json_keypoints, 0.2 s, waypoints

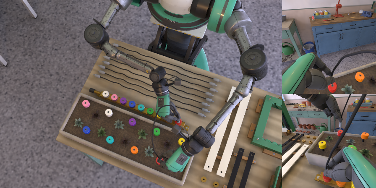R 514 180 93, 0 63 -78, 100 1 1, 0, tips 15 41 126, 17 53 126, 6 44 68, -10 41 60, -21 40 54. L 721 184 174, 2 -56 -82, -100 -1 -2, 0, tips 15 -38 125, 16 -54 126, 6 -45 63, -10 -43 56, -22 -42 51. Base. Camera 903 270 1413, -31 -20 -93, -40 92 -7
{"right": {"points": [513.9, 104.0, 185.8, 504.2, 179.5, 92.4, 524.2, 179.6, 92.6], "thumb": [14.7, 40.7, 125.8], "index": [16.5, 52.6, 125.9], "middle": [6.5, 43.8, 67.6], "ring": [-9.8, 41.2, 60.0], "little": [-21.1, 40.2, 54.3]}, "left": {"points": [718.3, 251.5, 273.4, 710.7, 183.6, 174.2, 730.7, 183.8, 174.6], "thumb": [15.3, -38.5, 125.3], "index": [16.1, -54.2, 126.3], "middle": [6.4, -44.7, 63.4], "ring": [-10.2, -42.6, 56.2], "little": [-21.5, -41.6, 51.4]}, "base": [0.0, 0.0, 0.000]}

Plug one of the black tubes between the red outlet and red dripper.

{"right": {"points": [514.8, 104.5, 177.9, 504.3, 178.5, 83.5, 524.3, 178.6, 83.5], "thumb": [16.0, 53.5, 121.8], "index": [18.1, 41.4, 122.3], "middle": [6.5, 43.8, 67.7], "ring": [-9.9, 41.3, 59.8], "little": [-20.6, 40.3, 54.4]}, "left": {"points": [719.6, 251.9, 273.0, 711.9, 184.0, 173.9, 731.9, 184.1, 174.2], "thumb": [15.5, -50.5, 122.2], "index": [18.2, -41.5, 122.1], "middle": [6.5, -44.7, 64.0], "ring": [-9.9, -43.3, 55.8], "little": [-21.6, -41.7, 51.0]}}
